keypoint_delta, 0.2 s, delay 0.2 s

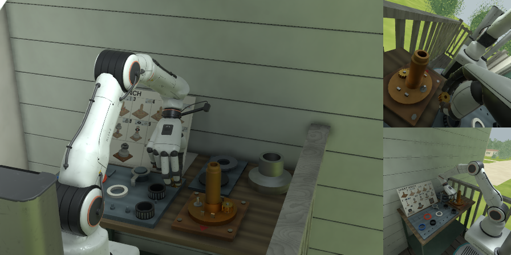R -44 840 1437, 9 100 -3, -25 0 -97, 29, tips 21 41 176, 34 90 178, 9 92 178, -14 60 80, -31 59 72. Base. Camera 952, 0 42 91, 100 -1 0

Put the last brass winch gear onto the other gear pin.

R572517464504500476495500511t501511497i499495499m500495498r500500500l501500500 B500500500
